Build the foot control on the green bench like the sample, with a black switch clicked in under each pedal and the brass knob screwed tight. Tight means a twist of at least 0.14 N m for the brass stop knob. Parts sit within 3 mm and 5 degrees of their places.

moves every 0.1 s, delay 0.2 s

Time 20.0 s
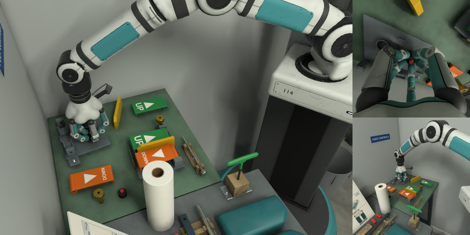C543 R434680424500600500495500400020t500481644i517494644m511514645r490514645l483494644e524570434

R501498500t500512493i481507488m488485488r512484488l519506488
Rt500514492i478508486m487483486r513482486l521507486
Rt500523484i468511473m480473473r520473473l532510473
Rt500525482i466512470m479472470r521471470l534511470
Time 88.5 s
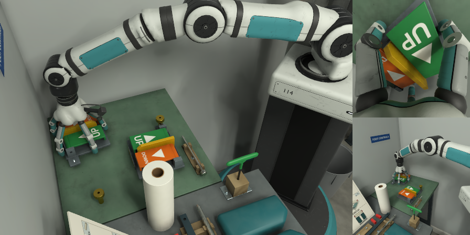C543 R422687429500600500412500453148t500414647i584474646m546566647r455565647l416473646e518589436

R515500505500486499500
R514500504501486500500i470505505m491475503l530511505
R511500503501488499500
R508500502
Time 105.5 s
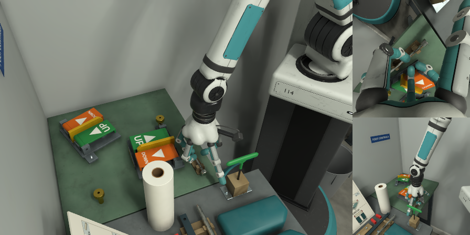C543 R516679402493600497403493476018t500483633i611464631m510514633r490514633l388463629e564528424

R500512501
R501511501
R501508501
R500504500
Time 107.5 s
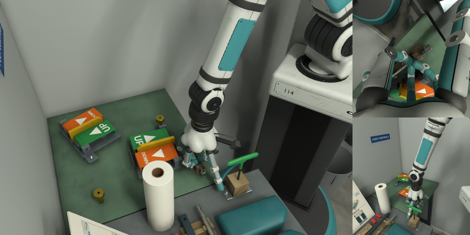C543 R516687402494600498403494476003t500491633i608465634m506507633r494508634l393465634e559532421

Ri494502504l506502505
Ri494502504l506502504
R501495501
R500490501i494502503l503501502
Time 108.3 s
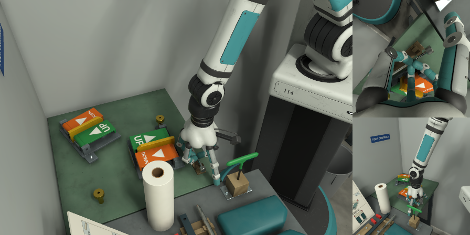C543 R515679402494600498403494476003t500492633i593470643m506507633r494508634l404469642e564528424

R457479491501492499500
R451487490501492499500t500505497l501500501
R449494490501492499500l503501501
R449498490500492499500l501500501
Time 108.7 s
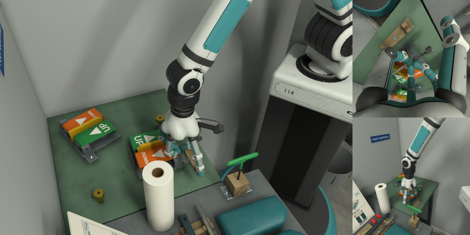C543 R497670398496600499406496465003t500492633i589471645m506507633r494508634l404469643e561530424

R449500490500492500500
R450500490501492500500
R451505490501492499500l497499498
R453513490500492500500l496499497
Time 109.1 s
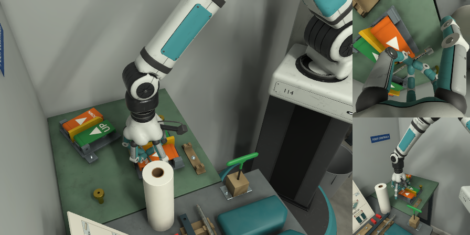C543 R474670393498600499411498454003t500492633i589471645m506507634r494508634l405469643e548540421

R460522492500492500500
R468527494500493500500r505493494l499500499
R478523496500495500500l503501501
R487515497500497501500
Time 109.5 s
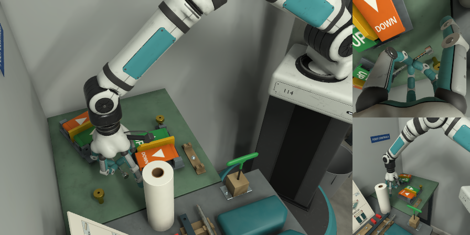C543 R456679389500600500418500443003t500492633i589471645m506507634r494508634l402468641e534557417

R495507499l504501502
Rt500504497l505502503
R501498500
hold
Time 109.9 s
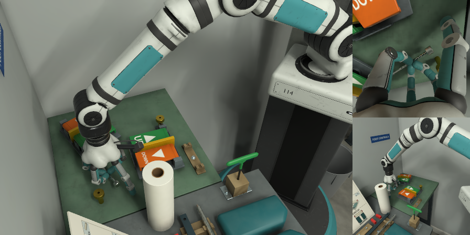C543 R452684388500600500419500441003t500492633i589471645m506507634r494508634l408470644e531563416

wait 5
R501498500
hold
hold
hold
R500498502501498500500
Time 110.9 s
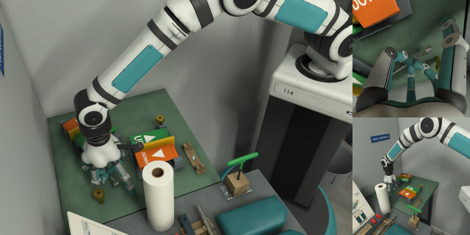C543 R452684388500600500419500441003t500492633i589471645m506507634r494508634l410471645e531562416

R499498503502497501500
R500499502502498501500
R501499501
R500499502
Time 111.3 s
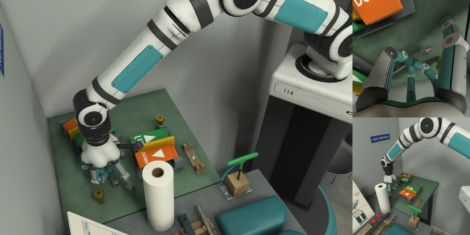C543 R452683388499600502421500439003t500492633i589471645m506507634r494508634l410471645e531563416

R498499504
R498499504
R499498503
R500498502501500500500t500504498r506493493
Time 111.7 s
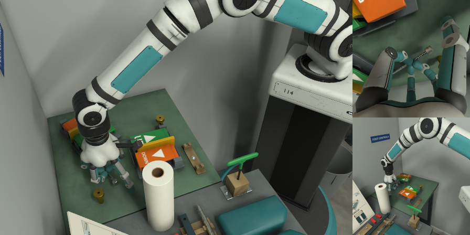C543 R451684389499600502421501439003t500492633i589471645m506507634r494508634l410471645e531563416

hold
hold
hold
R498499502503500496500
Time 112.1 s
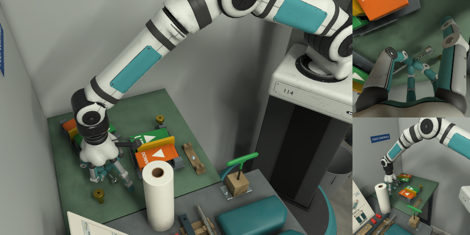C543 R451683390499600503421501439003t500492633i589471645m506507634r494508634l410471645e531563416

R496500504507500492500
R495500505509500490500
R496499505508500491500r505494495
R499499503505500495500
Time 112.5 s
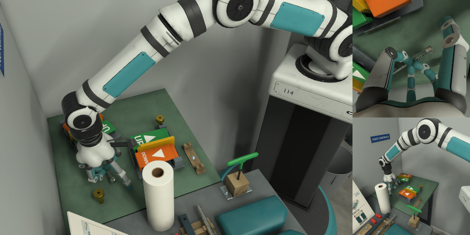C543 R449684391509599512422515440003t500492633i589471645m506507634r494508634l410471645e527572414

R501499501
hold
hold
R500499501506499502500
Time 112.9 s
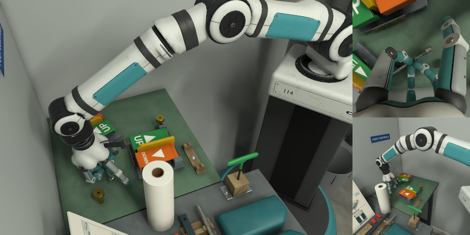C543 R449684392514598516422521440003t500492633i589471645m506507634r494508634l410471645e526577414

R500498502512498504500
R499499502515496505500
R498498503515496506500
R494498508509498504500t500502498i503499499m497497497r504494495l498499499
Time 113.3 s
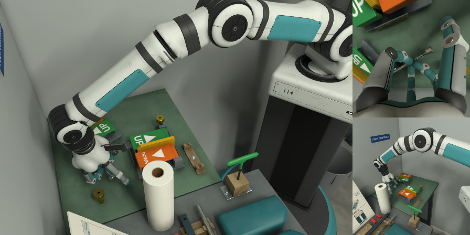C543 R448684394507594534423527442003t500492633i589471645m506507633r494509635l410471645e527579410

R490498513503499502500i505498497l496498497
R488499516
R488498515501499501500t500504497i502499499m496497496r504493494l498499499
R490498513502499502500i499500501l501500501
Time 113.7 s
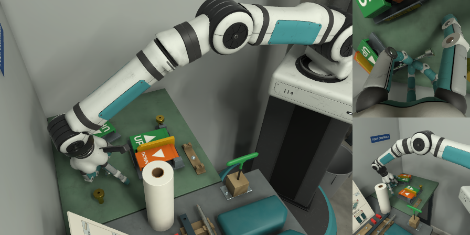C543 R443683399504592539424528442003t500491633i593470643m506507633r494508635l407470643e526581410

R492498511503499502500i497501502l503501502
R494499509503499502500
R495499507502499502500
hold
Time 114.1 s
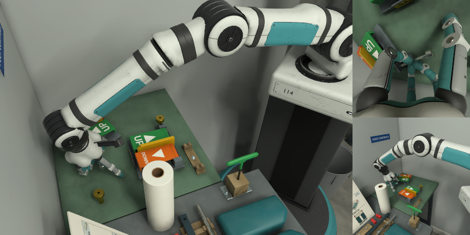C543 R439683403501591542424528442003t500491633i593469643m506507633r494509635l408470644e525584411

R500499502
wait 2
Rt500503498m497497497r503494495l501500500
Rt500501499i499500501m499499499r501498498
Rt500499500i500499500m500501500r500501500l499500500
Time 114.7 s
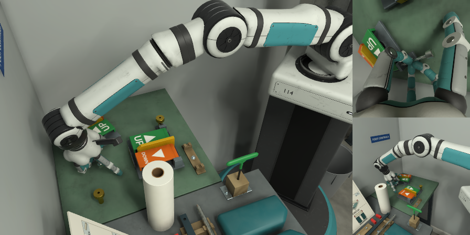C543 R438683404501591542424528441003t500491633i594469643m506507633r495509635l409470645e524584411

Ri499500500m500501500l499500500
Rt500499500i500501500m500501500r500501500
Rt500498500i499501500r499501500
Rt500496500m501502499r498503499
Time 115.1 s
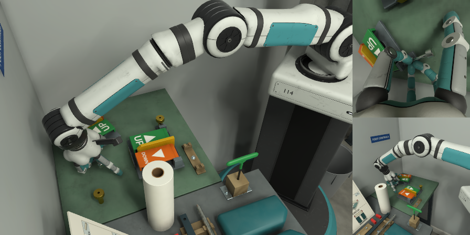C543 R438683404501591542424528442005t500490633i594468642m507508633r494510635l409470644e524584411

Rt500494500i505499497m503505499r497505499l493498496
Rt500496499i512497493m502504499r498503498l488496492
Ri513497492l487496492
R501498499i512497491m500501500r500499499l488496491
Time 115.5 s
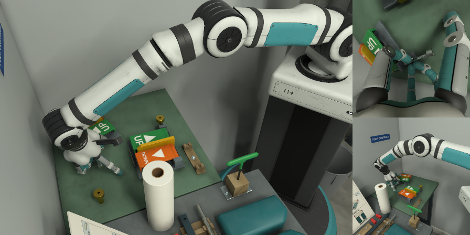C543 R438683404500590543424528442014t500485633i597468641m509511632r491513634l405469643e524584411

R502492497i506498495l490497492
R504486495500501501500l496499496
R507480493500505503500i503499497
R509476492500511505500
